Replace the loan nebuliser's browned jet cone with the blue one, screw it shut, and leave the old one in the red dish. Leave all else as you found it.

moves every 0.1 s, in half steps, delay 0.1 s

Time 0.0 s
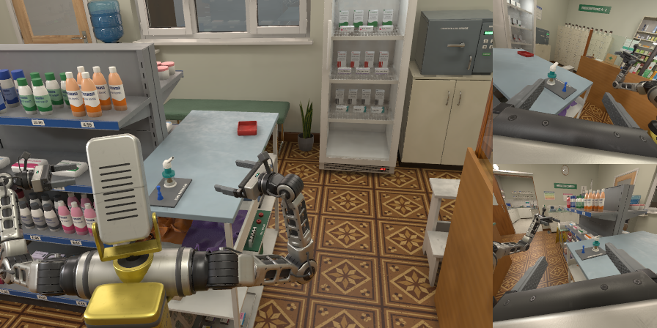C528 R480656527416508554552478583110e533723496 L346669565595507532532499405110e311718501

hold
R500496500 L500496500
R500488500e500488500 L500488500e500488500
R500478500e498478500 L500478500e500478498
R500470500e498470499 L500468500e500468498
R500460500e502460500 L500460500e500460500
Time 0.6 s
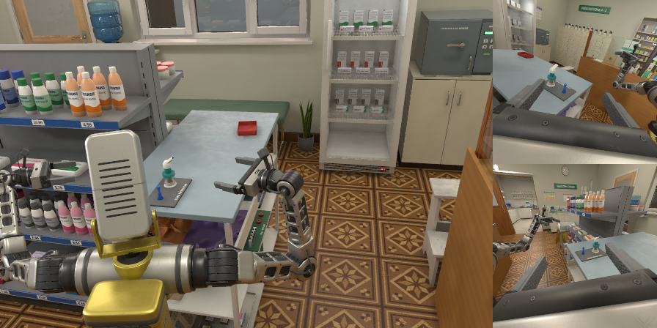C528 R480652527416508554552478583110e533720497 L346666565595507532532499405110e311715501

R500450500e504450501 L500450500e499454504
R500452500e504450501 L500452500e499454502
R500458500e502458500 L500458500e500458500
R500458500e500458500 L500458500e500460500
R500460500e498460500 L500460500e500460500
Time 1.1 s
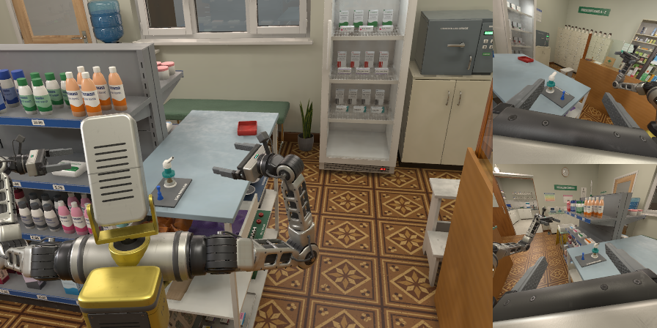C528 R480639527416508554552478583110e534708496 L346653565595507532532499405110e311703501

R500460500e498460500 L500462500e500460500
R500460500e500460500 L500460500e500460500
R500462500e500462500 L500460500e500462500
R500464500e500464500 L500464500e500464500
R500462500e500462500 L500462500e500462500
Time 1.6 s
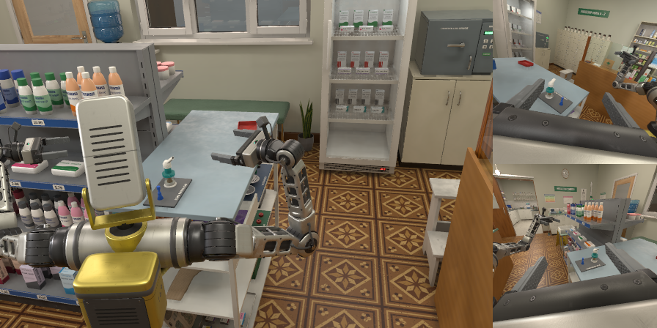C528 R480628527416508554552478583110e534697497 L346642565595507532532499405110e311692502

R500462500e500462500 L500462500e500462500
R500462500e500462500 L500462500e500462500
R500462500e500462500 L500462500e500462500
R500462500e500462500 L500462500e500462500
R500464500e498464500 L500464500e500464498
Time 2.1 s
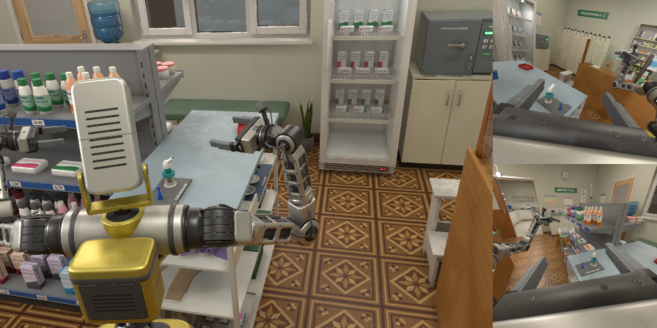C528 R480618527416508554552478583110e534686497 L346631565595507532532499405110e311681502

R500464500e498464500 L500464500e500462500
R500462500e500462500 L500462500e500462500
R500462500e500462500 L500462500e500462500
R500468500e496468499 L500468500e501466498
R500480500e493480497 L500480500e501476496
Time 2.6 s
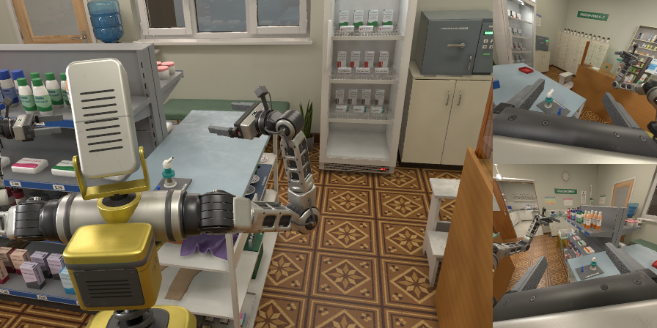C528 R480607527416508554552478583110e534676497 L346621565595507532532499405110e311671502

R500492500e496492499 L500492500
R500498500
hold
hold
hold
hold
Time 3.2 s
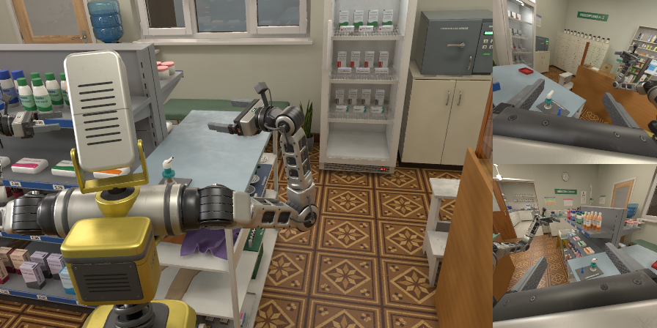C528 R480606527416508554552478583110e533673496 L346619565595507532532499405110e311668501

B500500497
B500500492
B500500485
B500500478
B500500470
B500500464
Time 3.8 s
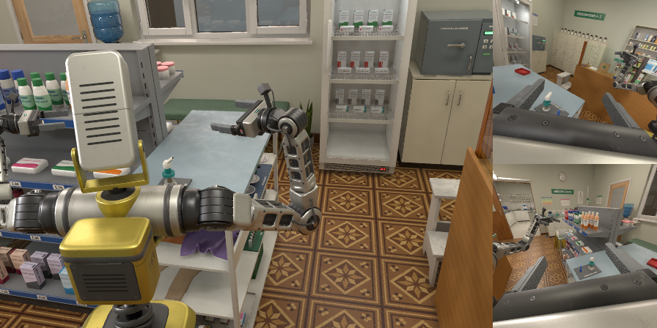C528 R483606524419508558555478581110e535673492 L351619568596507528528499404110e313668506

L502500501 B500500458
B500500452
R502500500 B500500446
B500500441
B500500437
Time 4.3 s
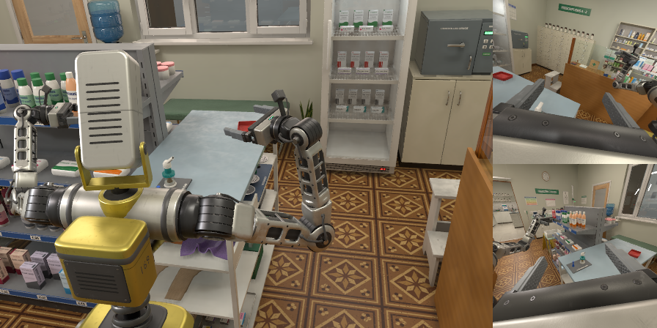C528 R496606513430508571568478570110e541673472 L373619579599507511511499401110e325668523

B500500433
R500500498 B500500429
L502498500 B500500425
B500500422
B500500420
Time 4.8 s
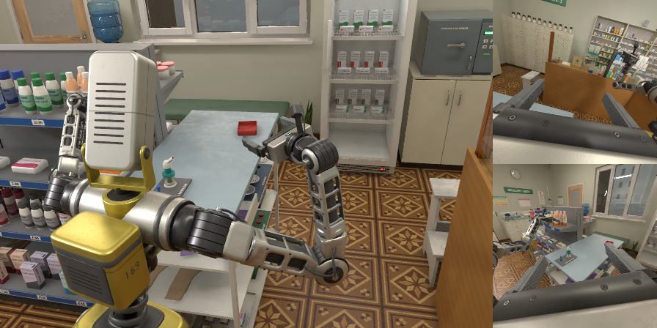C528 R510606491451508587584478550110e543673440 L409619587599507485485499401110e348668546

B500500418
B500500417
B500500417
B500500418
B500500418
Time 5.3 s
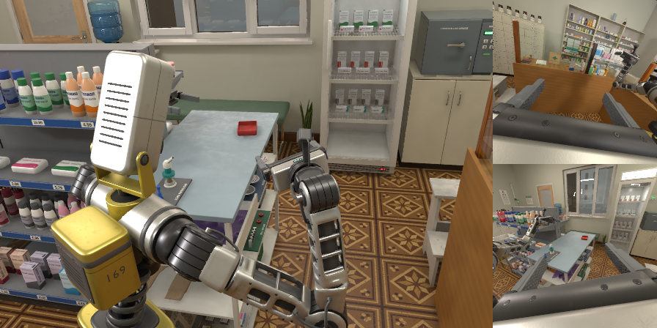C528 R520606461480508598595478521110e535673402 L453619584589507455455499411110e383668564

B500500419
B500500421
B500500424
B500500427
B500500430
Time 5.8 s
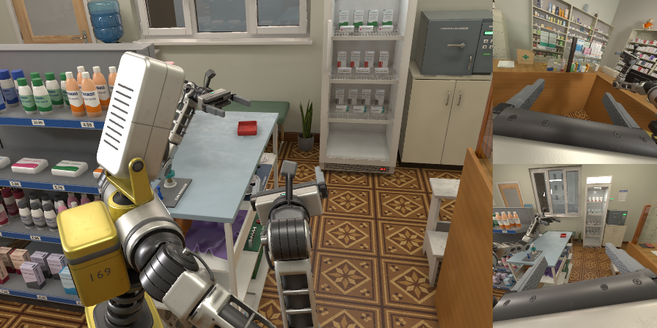C528 R519606431511508599597478491110e516673370 L493619568571507430430499429110e420668571

B500500435
B500500439
B500500444
B500500450
L499500502 B500500456
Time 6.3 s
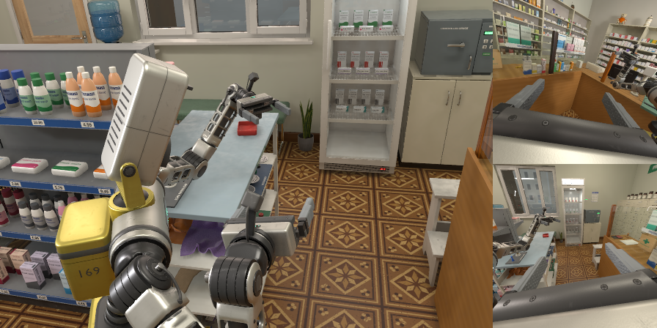C528 R512606408534508594592478468110e495673350 L521619547552507415415499448110e450668567

R500498502 B500500461
B500500467
B500500474
B500500482
R500500502 L499500502 B500500489
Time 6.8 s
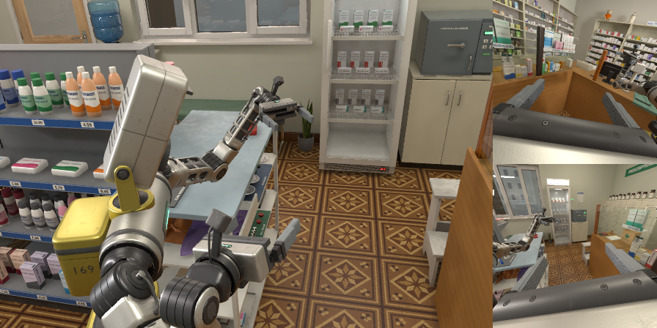C528 R506606396547508588587478455110e480673340 L534619532539507408408499460110e467668562

B500500495
B502500501
B506500506
B511500510
B516500514
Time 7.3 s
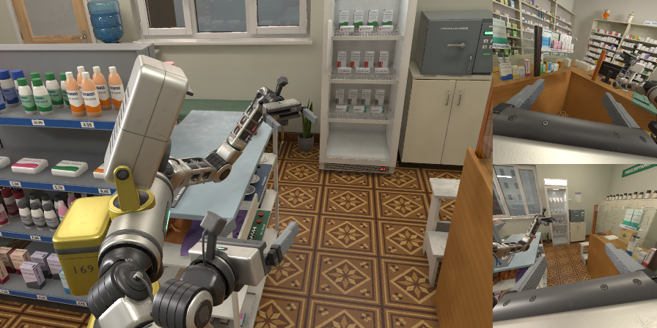C528 R506605395548508587586478454110e480673340 L535619531538507408408499462110e469668562

B521500518
B525501522
R502502501 L500502502 B529501526
B534501530
R502500501 B538501534
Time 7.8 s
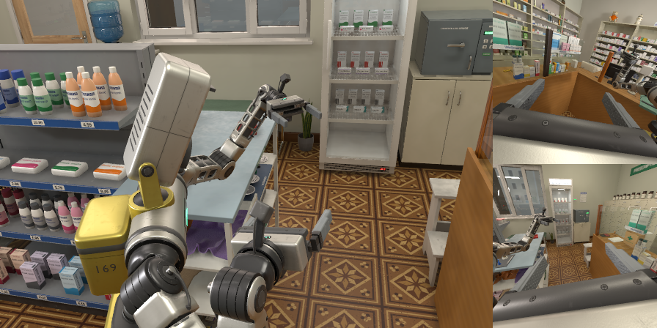C528 R522606403542508591589478461110e500673346 L541619541545507411411499455110e472668566

B542501538
B546502541
B549502544
B553502547
B556502550
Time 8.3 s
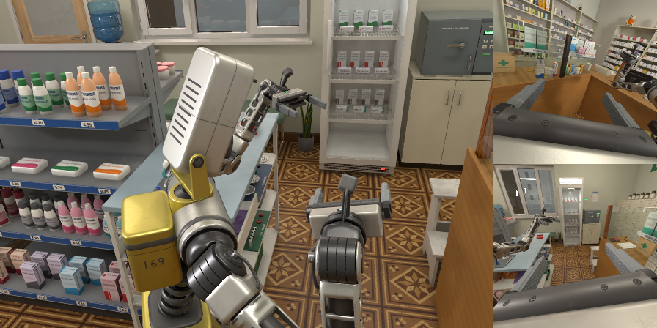C528 R551606421528508596594478475110e538673361 L549619561558507419419499442110e478668575

L500500500 B559503553
B562504555
L499500502 B564504558
B566504560
B568504561
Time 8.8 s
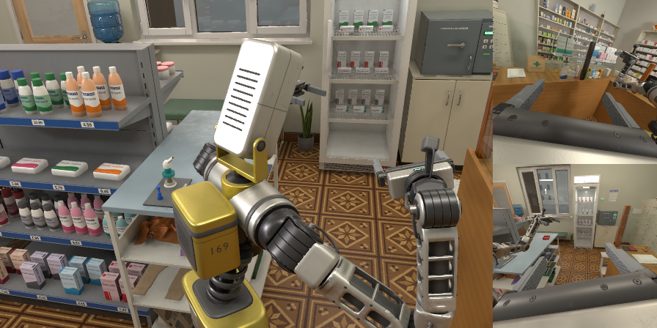C528 R587606454507508599597478494110e586673392 L556619590573507432432499426110e483668590

B570504562
B572504564
B573504566
B573504566
B574504566
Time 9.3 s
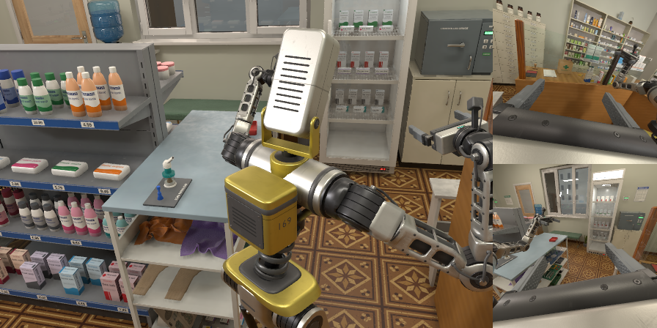C528 R619606500483508598596478518110e632673440 L556619625588507452452499412110e485668607

B574505566
B574505566
B573505566
R498500500 B572504566
B571504564
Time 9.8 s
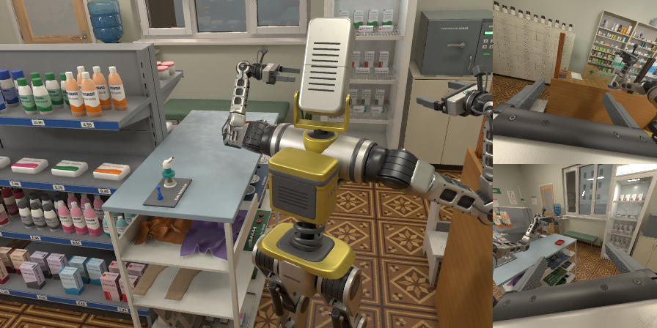C528 R639606556459508591588478542110e667673501 L547619660597507476476499403110e482668625

B571504563
B569504562
B567504560
B564503558
B562503555
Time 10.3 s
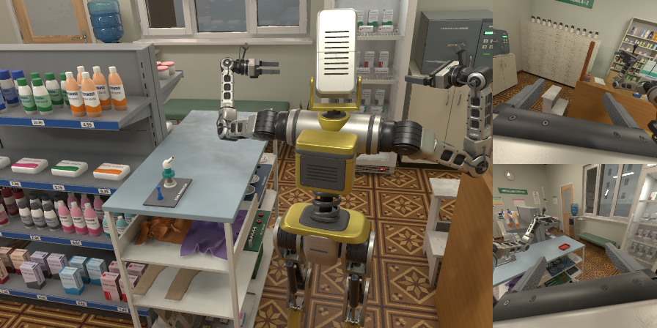C528 R645606612438508578576478562110e685673565 L530619691600507500500499400110e476668641

B559503553
B557503551
B553502548
B550502545
B546502541
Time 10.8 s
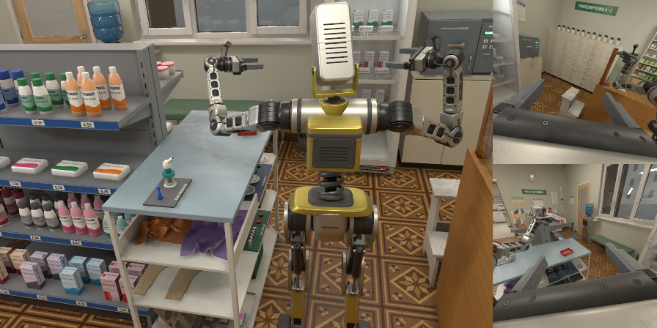C528 R639606658424508564562478576110e688673621 L510619713598507520520499402110e468668653

B542501538
L500500500 B538501534
B535501531
B530501527
L500500500 B526501523
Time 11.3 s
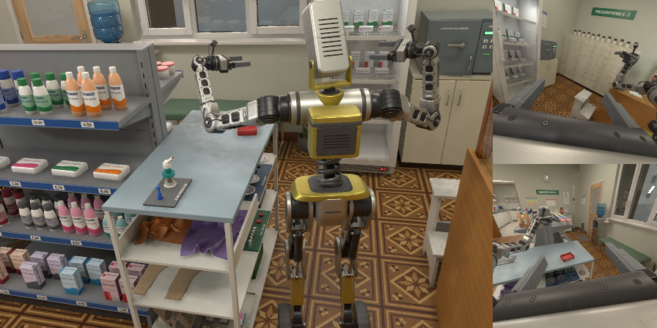C528 R629606690416508553550478584110e683673660 L495619726594507533533499406110e461668661

B521500519
R501500498 B516500515
R503500497 L502500500 B511500510
B507500506
hold
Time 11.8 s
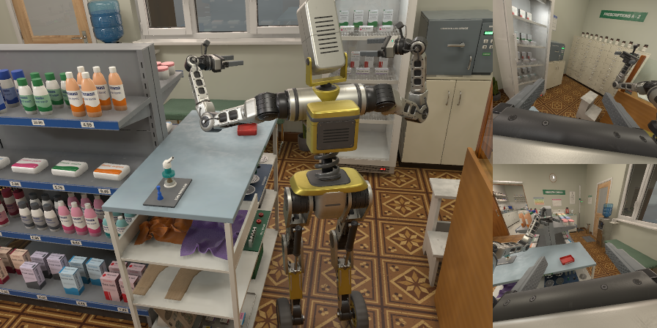C528 R623606704412508547545478587110e679673678 L487619731592507540540499408110e457668664

hold
hold
hold
hold
hold
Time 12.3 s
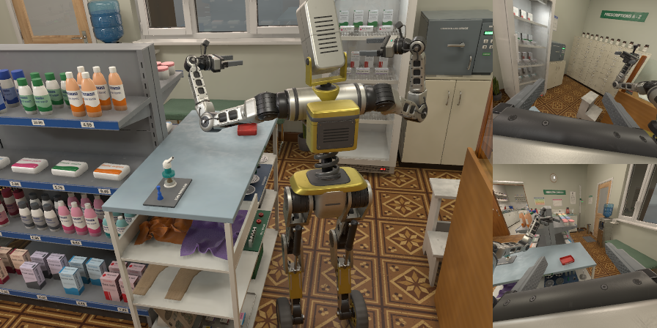C528 R623606704412508547544478587110e679673679 L486619731591507540540499408110e457668664

B500500505
B500500512
B501500520
B501500528
L498500500 B501500535
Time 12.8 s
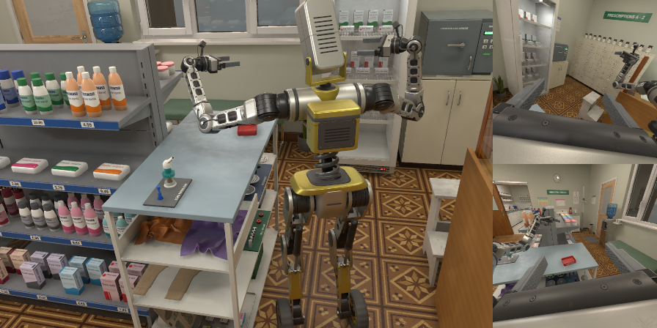C528 R619606707410508543540478589110e677673682 L481619727590507544544499410110e455668660

R498500500 L498500499 B502500542
B502500549
B502500555
L500500498 B502500561
B502500566
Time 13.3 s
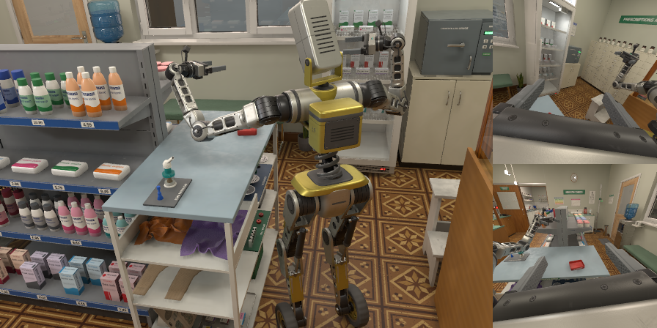C528 R602606715404508526523478595110e664673700 L463619710580507559560499420110e450668641

B503500570
B503500574
B503501577
B503501579
L500500498 B503500581
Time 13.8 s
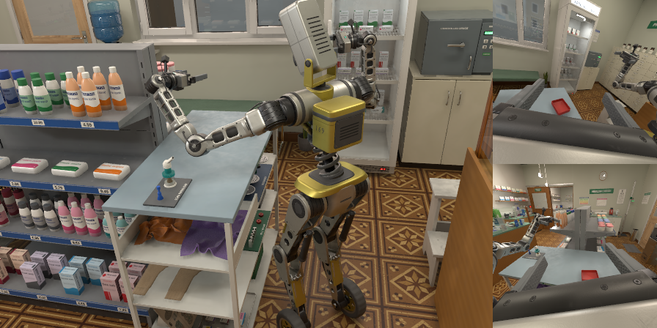C528 R574606721400508498496478597110e639673724 L442619677560507579580499440110e449668608

R500500500 B503500582
R500500500 B503500582
B503500581
B503500580
B503500577
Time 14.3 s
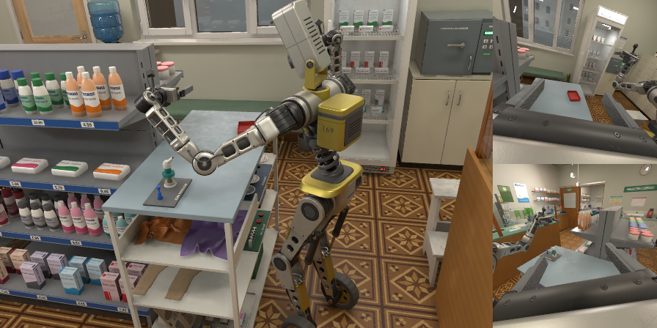C528 R543606718406508467466478591110e603673741 L430619635533507594594499467110e458668572

B502500574
B502501570
B502501566
B503500561
B502500556
